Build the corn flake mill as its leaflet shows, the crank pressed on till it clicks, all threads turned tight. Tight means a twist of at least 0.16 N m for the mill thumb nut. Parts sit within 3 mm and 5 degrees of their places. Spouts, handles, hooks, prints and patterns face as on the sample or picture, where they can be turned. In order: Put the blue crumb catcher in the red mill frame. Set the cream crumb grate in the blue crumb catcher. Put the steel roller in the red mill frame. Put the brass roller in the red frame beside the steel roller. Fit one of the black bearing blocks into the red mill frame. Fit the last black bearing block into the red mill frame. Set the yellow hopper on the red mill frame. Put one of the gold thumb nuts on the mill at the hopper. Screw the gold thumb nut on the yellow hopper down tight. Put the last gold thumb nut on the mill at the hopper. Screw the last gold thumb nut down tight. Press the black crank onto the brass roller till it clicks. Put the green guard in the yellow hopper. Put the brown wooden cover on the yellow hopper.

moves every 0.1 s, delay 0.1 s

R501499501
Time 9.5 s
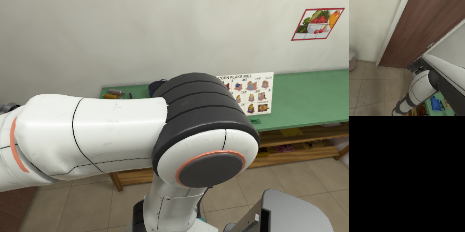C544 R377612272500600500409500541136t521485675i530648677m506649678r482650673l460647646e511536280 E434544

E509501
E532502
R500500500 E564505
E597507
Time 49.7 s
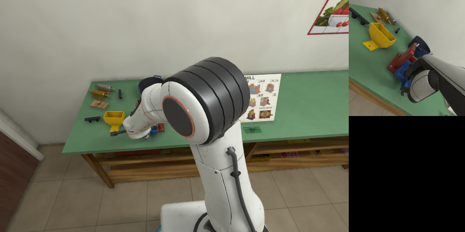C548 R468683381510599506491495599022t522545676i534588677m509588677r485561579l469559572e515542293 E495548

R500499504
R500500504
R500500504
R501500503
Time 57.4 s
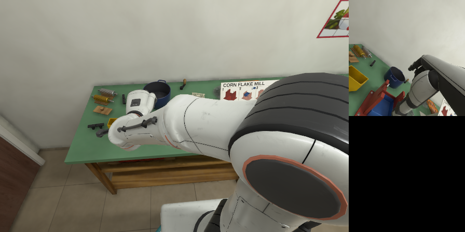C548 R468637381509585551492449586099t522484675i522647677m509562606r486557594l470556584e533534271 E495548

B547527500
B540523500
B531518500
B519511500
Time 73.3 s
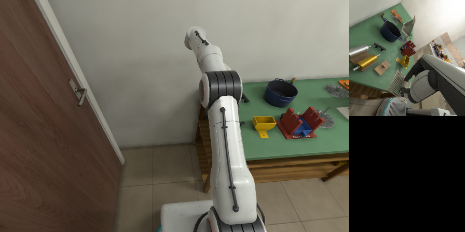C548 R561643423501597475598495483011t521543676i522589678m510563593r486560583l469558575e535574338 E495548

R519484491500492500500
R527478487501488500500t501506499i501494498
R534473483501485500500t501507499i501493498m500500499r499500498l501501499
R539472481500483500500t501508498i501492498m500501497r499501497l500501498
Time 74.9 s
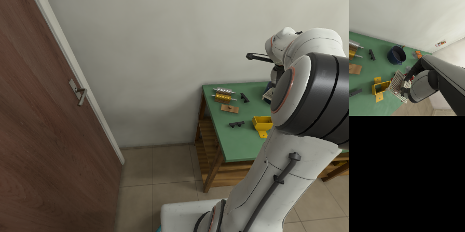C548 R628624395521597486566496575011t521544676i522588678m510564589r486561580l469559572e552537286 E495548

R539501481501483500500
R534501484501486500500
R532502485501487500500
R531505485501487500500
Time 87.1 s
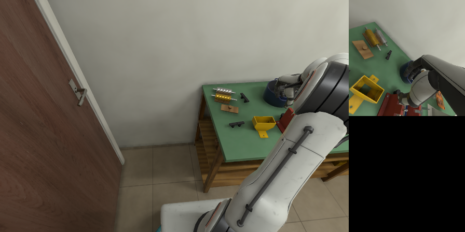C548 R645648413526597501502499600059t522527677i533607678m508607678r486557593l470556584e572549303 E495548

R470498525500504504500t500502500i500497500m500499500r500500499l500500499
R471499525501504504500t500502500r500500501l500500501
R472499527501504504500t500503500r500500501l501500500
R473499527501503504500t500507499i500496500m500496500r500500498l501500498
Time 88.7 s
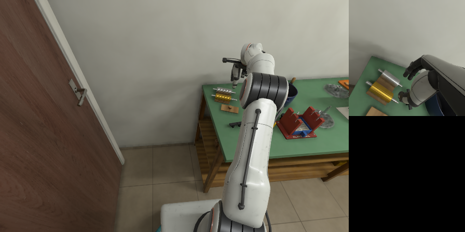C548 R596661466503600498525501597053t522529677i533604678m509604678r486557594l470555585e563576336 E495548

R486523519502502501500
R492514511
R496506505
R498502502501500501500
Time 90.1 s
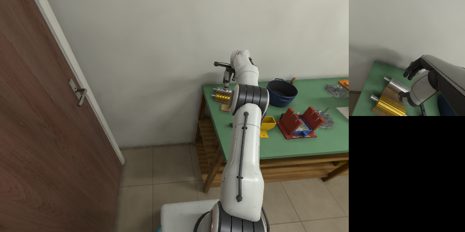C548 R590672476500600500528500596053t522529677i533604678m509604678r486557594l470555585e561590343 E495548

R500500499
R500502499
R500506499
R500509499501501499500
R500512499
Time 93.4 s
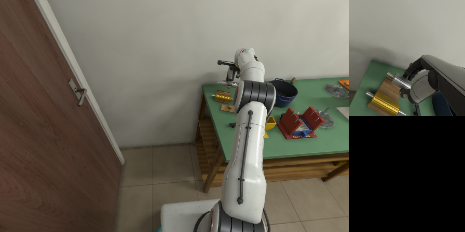C548 R596664471501600501527499596032t522540676i534594678m509594677r486561580l469559572e564580338 E495548

R534466470499496501500
R537472468500495501500
R540480465500495500500
R541486464499495500500
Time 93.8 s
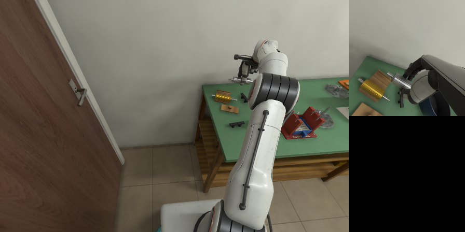C548 R612651458501600501520499598032t522540676i534594678m509594677r486561580l469559572e570570328 E495548

R542492463499495501500
R542495464499495501500
R542497463499495500500
R542498463500494500500
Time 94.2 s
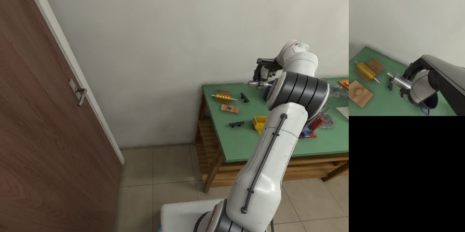C548 R628648445500600501513499599032t522540676i534594678m509594677r486561580l469559572e576567323 E495548

R542498463500494500500
R543498462499495500500
R542499463499495500500
R541499464500495500500
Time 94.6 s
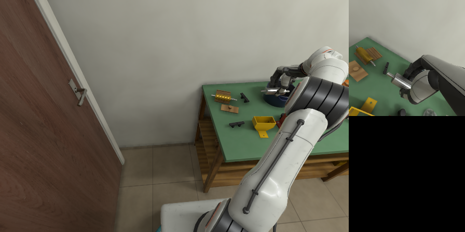C548 R647648429501600501505499600032t522540676i534594678m509594677r486561580l469559572e585567317 E495548

R542500463500495500500
R542500463499495500500
R538500466499495500500
R533501470500496500500
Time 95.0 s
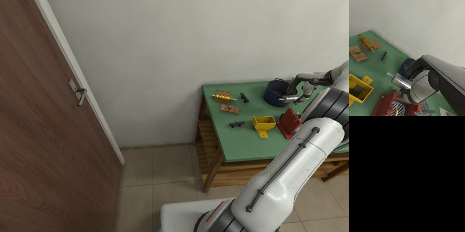C548 R668649412501600501495499600032t522540676i534594678m509594677r486561580l469559572e598573311 E495548

R525504477500497500500
R516508485499498500500
R507508492499499500500
R501505497
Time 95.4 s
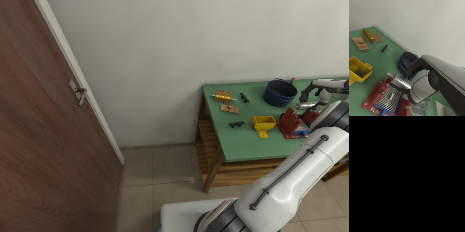C548 R677652404501600501491499600032t522540676i534594678m509594677r486561580l469559572e602578309 E495548

R499501499
hold
hold
R499498499t505536487
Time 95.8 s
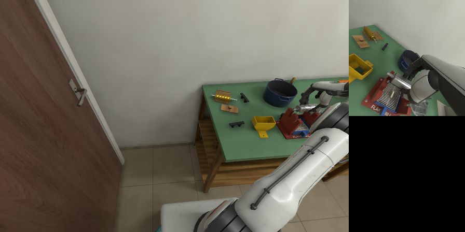C548 R678654403501600500491500600032t522540676i534594678m509594677r486561580l469559572e603579309 E495548

hold
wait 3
R498497499
hold
R498497499
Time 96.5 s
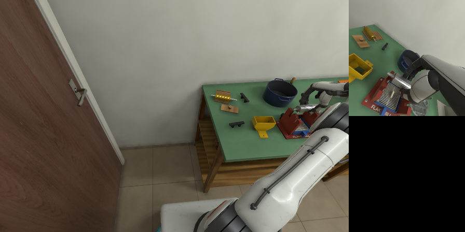C548 R678654403501600500491500600032t522540676i534594678m509594677r486561580l469559572e603579309 E495548

hold
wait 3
R500498499500500501500
R500499499
R500500499500499501500
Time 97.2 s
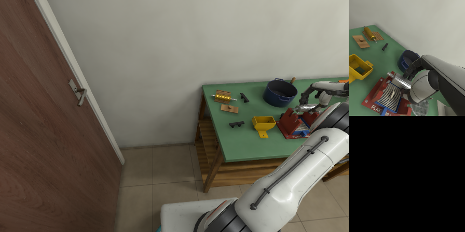C548 R678654404500600500491500600032t522540676i534594678m509594677r486561580l469559572e603579309 E495548

R500500499500499501500
R500502499
R499503499
R498503499
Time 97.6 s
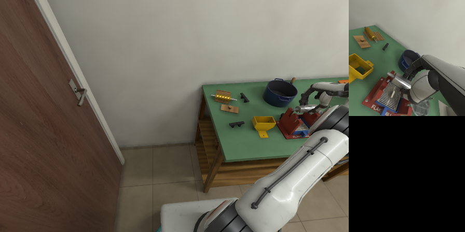C548 R678656404499600500490500600032t522540676i534594678m509594677r486561580l469559572e605582310 E495548

R499503499
R499503499
R499503499
R499503499
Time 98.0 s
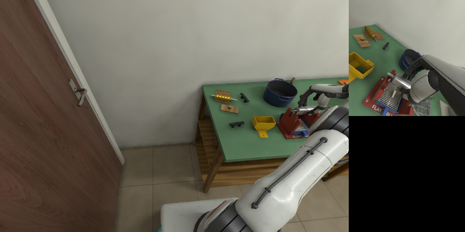C548 R678658404499600500490500600032t522540676i534594678m509594677r486561580l469559572e605582310 E495548

R499503499
R499503499
R499503499
R499503499
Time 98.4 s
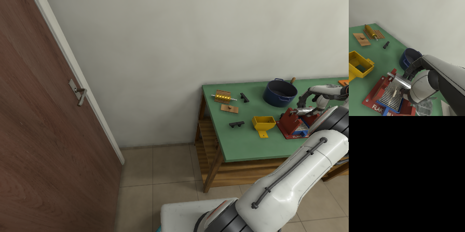C548 R678660404499600500490500600032t522540676i534594678m509594677r486561580l469559572e605583310 E495548

R499503499
R499503499
R499503499
R499503499
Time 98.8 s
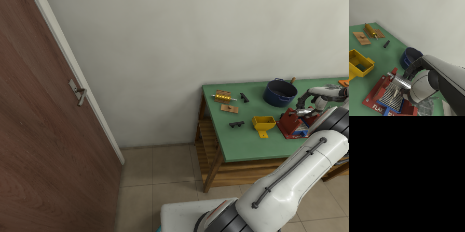C548 R678663404499600500490500600032t522540676i534594678m509594677r486561580l469559572e605584310 E495548

R499503499
R499503498
R499503498
R499503499
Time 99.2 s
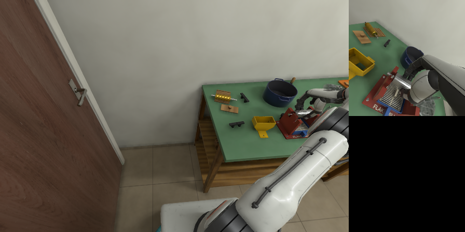C548 R678665404499600500490500600032t522540676i534594678m509594677r486561580l469559572e605584311 E495548

R499503499
R499503499
R499502499
R499501499
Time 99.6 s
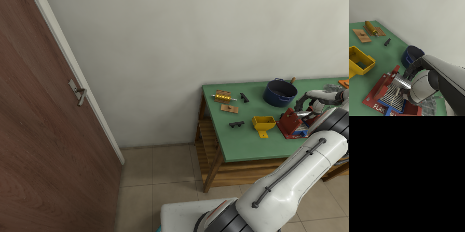C548 R678668404499600500490500600032t522540676i534594678m509594677r486561580l469559572e606585311 E495548

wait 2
R499500499t502519495i499490497m499492497
Rt501500500i500499500m500499500
Rt500499500i500501500m500501500
Rt500499500i500502500m500502500
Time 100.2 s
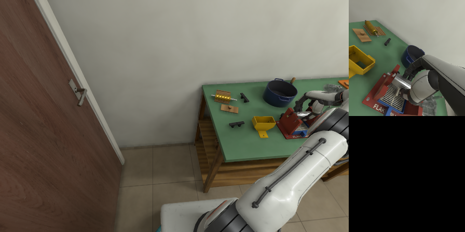C548 R679668404499600500490500600034t522539676i534594678m509595677r486561580l469559572e606585311 E495548

Rt500499500i500502500m500502500
Rt500498500i500503500m500503500
Rt499494500i500505500m500505500r500497504l501498504
Rt499495500i500504500r500496505l500498504
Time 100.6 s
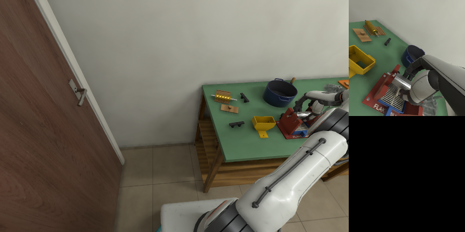C548 R679669404499600500490500600039t522537677i534597678m509597677r486561580l469559572e606585311 E495548

R499498499t499497500i500502500m500501500r500498508l501497505
Rr500499505l501499506
Rr500500504
Rr500500503l500500504
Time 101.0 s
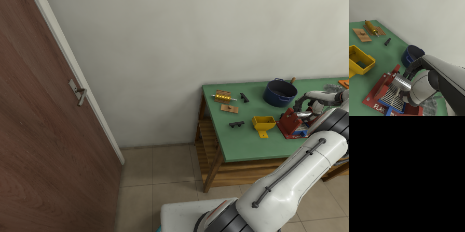C548 R678668404499600500490500600047t521532677i534601678m509600677r486557588l470556580e606585311 E495548

Rr500500503
Rr500500503l500500503
Rr500500503l501500502
R499498499
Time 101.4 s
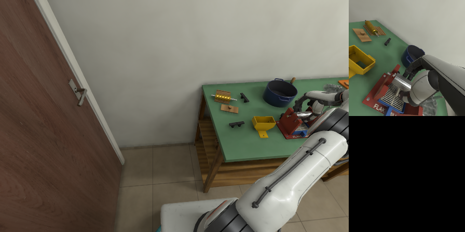C548 R678668404499600500490500600047t521532677i534601678m509600677r486557592l469556584e606585311 E495548

R499496499
R499492499
R499486499
R499478499
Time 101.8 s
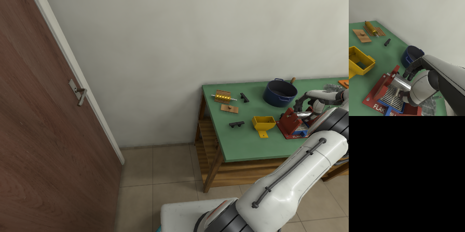C548 R678666404499600500490500600047t521532677i534601678m509600677r486557593l470556584e606585311 E495548

R499470499
R495467502500501500500t500497500i500503500m500504501
R488467506500502500500
R477473512500502500500
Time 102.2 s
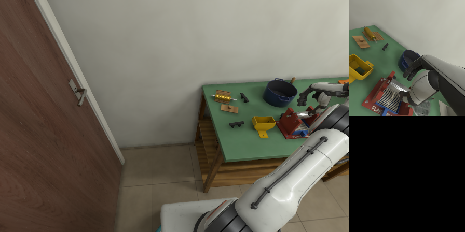C548 R677654405499600500491500600050t521531677i534602678m509602678r486557593l470556584e604581310 E495548

R467479518500503500500m500501500
R459484523500505500500
R455487525500506500500
R453489526500505499500
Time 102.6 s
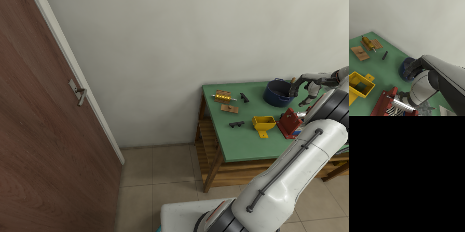C548 R662646413499600500498500600053t521529677i534604678m509604678r486557593l470556584e595570311 E495548

R454493527500505499500
R453495527500505500500
R453497526500505500500
R452497527500505500500
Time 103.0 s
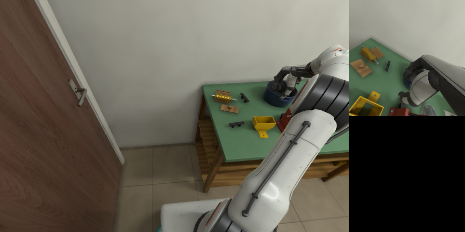C548 R640644427499600500507500600053t521529677i534604678m509604678r486557593l470556584e580560313 E495548

R453498527500505500500
R453499526501505499500
R453500526501506499500
R453503526501506500500
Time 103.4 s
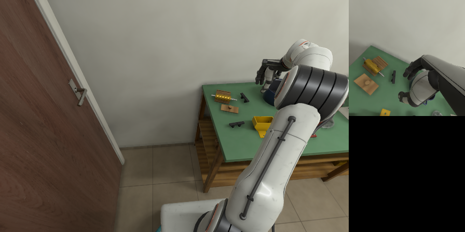C548 R622644437499600500514500599053t521529677i534604678m509604678r486557593l470556584e573558316 E495548

R454509526500505500500
R457516525500504500500
R460522523501504499500
R463530521501504500500
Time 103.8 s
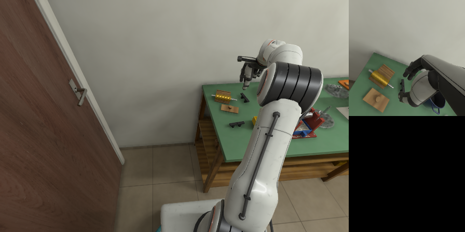C548 R601651450500600500523500597053t521529677i534604678m509604678r486557593l470556584e563560322 E495548

R467536518500504500500
R471537516500504500500
R475535513501503500500
R483527509
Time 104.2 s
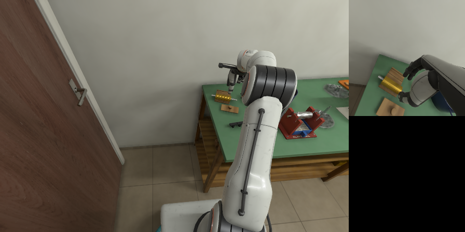C548 R589665456500600499528501596053t521529677i534604678m509604678r486557593l470556584e560565328 E495548

R490518505501501500500
R495508502
R498503500
hold
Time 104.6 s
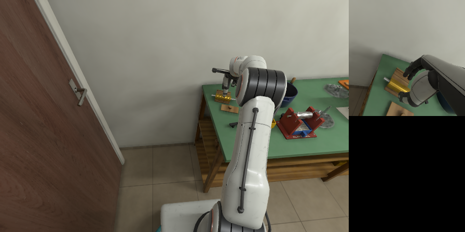C548 R585672459500600500529500596053t521529677i534604678m509604678r486557593l470556584e558569332 E495548

hold
R500499499
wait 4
R501499499
hold
hold
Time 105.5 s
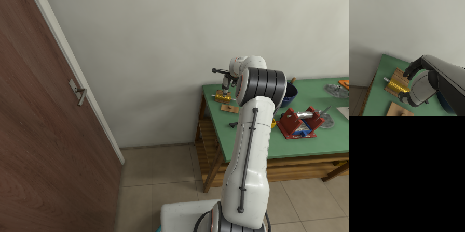C548 R585672459500600500529500596053t521529677i534604678m509604678r486557593l470556584e558569332 E495548

hold
R499500499
R499503499
R500507499500501499500
R500510499
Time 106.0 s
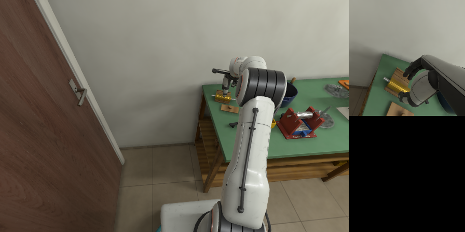C548 R585673459500600500529500596053t521529677i534604678m509604678r486557593l470556584e558569333 E495548

R499512499
R500513499
R500513499
R500513499
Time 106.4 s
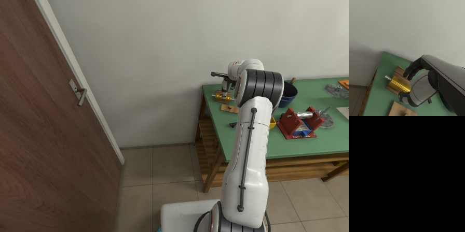C548 R585678459500600500530500596053t521529677i534604678m509604678r486557593l470556584e558571334 E495548

R500512499
R500510499t500503500i500496500m500496500
R500506499t500509500i500490500m500491500
R500503499t500512500i500487500m500487500
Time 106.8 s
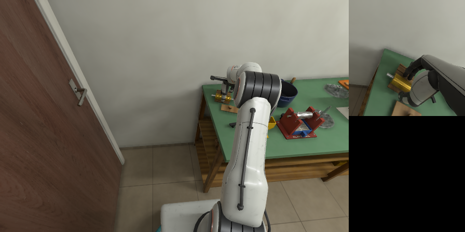C548 R585684459500600500530500596052t521530677i534603678m509603678r486557593l470556584e559573335 E495548

Rt500511500i500488500m500488500
Rt500499499i499498499m500499499
Rt501513496i498494497m499495496r500500498l500500499
Rt503529491i498488495m499489494r500500496l500500496
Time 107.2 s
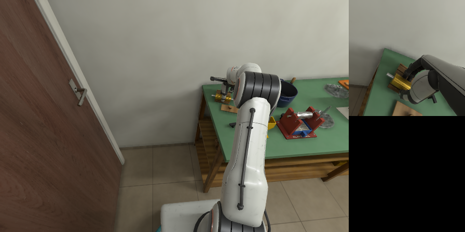C548 R585685459500600500530500595036t521536677i534593679m509593679r486557593l470556584e559574336 E495548

Rt504538487i498482494m499484493r500500496l501501496
Rm499484494r500500496l501501496
Ri497482495m499483494r500500496l501501497
Rr500501496l501501497
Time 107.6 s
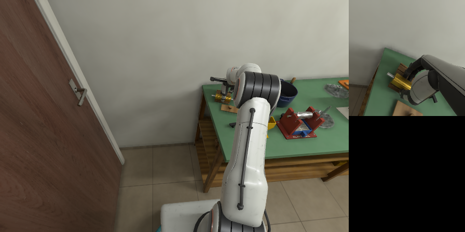C548 R585685459500600500530500596033t521539676i534593677m509593677r486557589l470557580e559574336 E495548

Rr500501496l500501497
hold
Rr499501496l500501497
R500496499
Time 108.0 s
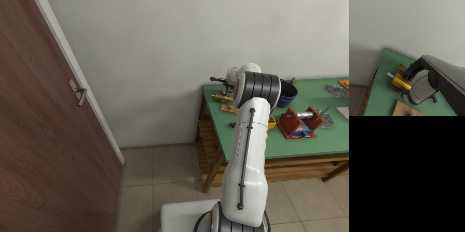C548 R585685459500600500530500596033t521539676i533593678m509593677r486558584l470558576e559574336 E495548

R500493499r499501497l500501497
R500486500i498481494r500502498
R500479500
R501471499
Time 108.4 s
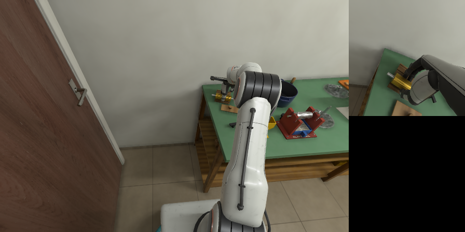C548 R585682459500600500530500595033t521539676i533593678m509593677r486560580l469559573e558572334 E495548

R503468497501499500500
R508463495502499499500
R513460493503499499500
R518456491505498499500
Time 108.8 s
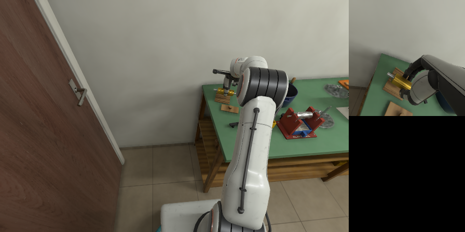C548 R587670458501600502529498596033t521539676i534593678m509593677r486560580l469559573e558567331 E495548

R523454489506497498500
R527455486507497498500
R530459485507497499500
R534464483508497498500
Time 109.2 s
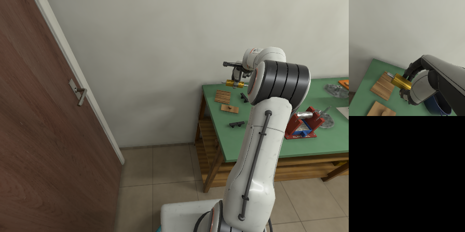C548 R597651454504599511525488596033t521539676i534593678m509593677r486560580l469559573e560557321 E495548

R536469481509496498500
R534478481508496499500
R532486482508497499500
R529492482508497499500
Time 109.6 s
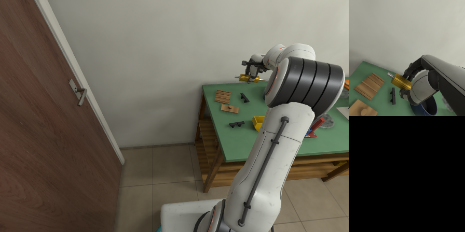C548 R612638448505597524519475595033t521539676i534593678m509593677r486560580l469559573e565551312 E495548

R530493480508497498500
R530495480508497498500
R531498478508497499500t503536488r499501499
R535499474509496499500
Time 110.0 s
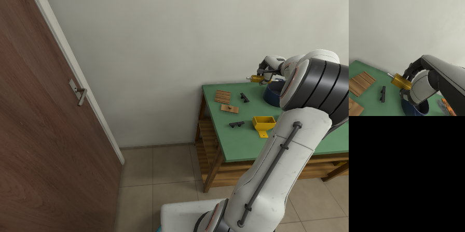C548 R626636441506593536514464592033t521539676i534593678m509593677r486560580l469559573e569550306 E495548

R541499469511495499500
R542499465512495499500
R542500463512496499500
R539501463512496499500
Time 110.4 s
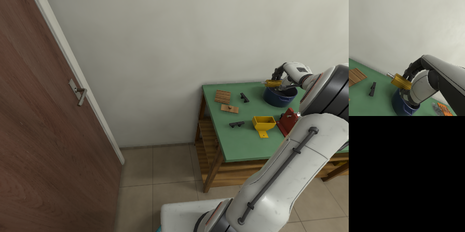C548 R643636429505586550508449586033t521538676i534593678m509593677r485561580l469559572e578551301 E495548

R538504461512495499500
R537508460511495500500
R535511460511495500500
R533516460511495500500
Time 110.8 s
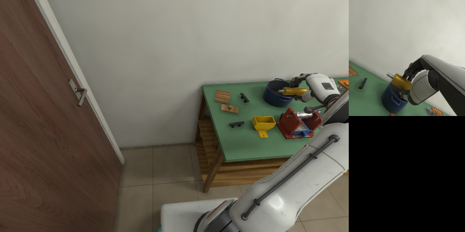C548 R662638412502574567501433574033t521538676i534592678m509593677r485561580l469559572e594559296 E495548

R531519460511495501500
R528522463510495501500
R524523469508496501500
R516523478506497501500
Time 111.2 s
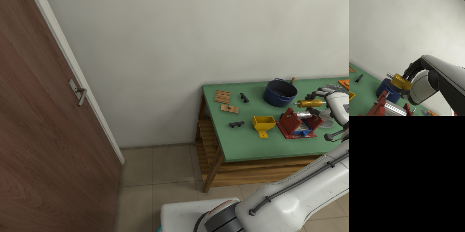C548 R674644398498564577497423564033t521538676i534592678m509593677r485561580l469559572e605568293 E495548

R509520486504498501500
R503514494
R500507498500499500500
R498503499
